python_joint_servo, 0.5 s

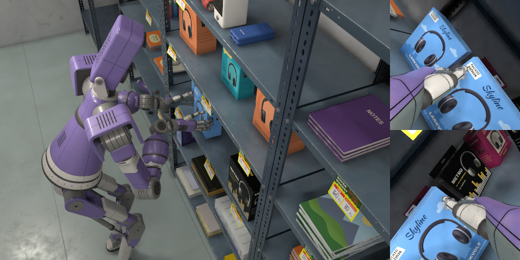R joints 37 12 -56 116 -40 -64 148, 488 71 141, 67 71 -20, 68 -70 -20, 33, tips 68 88 87, 33 132 108, 6 140 115, -21 133 109. L joints 17 35 -22 129 -13 -40 135, 488 121 142, 64 -74 -20, -72 -67 20, 33, tips 69 -88 86, 33 -132 108, 6 -140 114, -21 -133 109. Torso joints 435. Base. Camera -59 -1254 1467, 27 65 -71, 92 -38 0
right.servo_j([0.653, 0.218, -0.979, 2.028, -0.705, -1.124, 2.586])
right.gripper.move(0.033)
right.move_thumb(0.068, 0.088, 0.087)
right.move_index(0.033, 0.132, 0.108)
right.move_middle(0.006, 0.140, 0.115)
right.move_ring(-0.021, 0.133, 0.109)
left.servo_j([0.297, 0.606, -0.387, 2.252, -0.235, -0.697, 2.360])
left.gripper.move(0.033)
left.move_thumb(0.069, -0.088, 0.086)
left.move_index(0.033, -0.132, 0.108)
left.move_middle(0.006, -0.140, 0.114)
left.move_ring(-0.021, -0.133, 0.109)
torso.move(0.435)
base.move(0.000, 0.000, 0.000)

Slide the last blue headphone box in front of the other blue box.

right.servo_j([0.611, 0.079, -1.088, 1.972, -0.833, -1.152, 2.587])
right.gripper.move(0.018)
right.move_thumb(0.069, 0.087, 0.087)
right.move_index(0.033, 0.123, 0.114)
right.move_middle(0.006, 0.137, 0.117)
right.move_ring(-0.020, 0.126, 0.114)
left.servo_j([0.039, 0.745, -0.179, 2.334, -0.206, -0.539, 2.443])
left.gripper.move(0.018)
left.move_index(0.032, -0.123, 0.113)
left.move_middle(0.005, -0.138, 0.116)
left.move_ring(-0.020, -0.126, 0.113)
